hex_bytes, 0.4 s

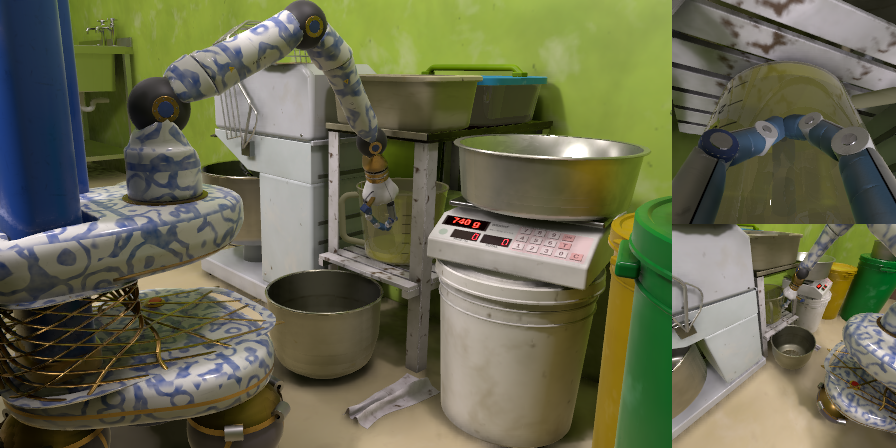R 134 398 1455, 19 92 35, -55 -20 81, 0, tips 0 -6 147, 7 2 146, -10 6 146. Camera 769, 0 26 96, 100 -1 0

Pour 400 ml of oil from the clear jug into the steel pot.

7C282578D79C756808D2580080A7F47F47F77EC8137F97ED
